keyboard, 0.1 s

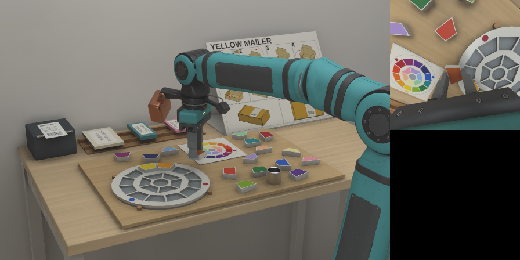R 1 598 1414, 1 100 0, -36 1 -93, 31. Camera 667, 0 36 93, 100 0 0

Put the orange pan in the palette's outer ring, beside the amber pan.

> a7 f3 s5 e2 x30
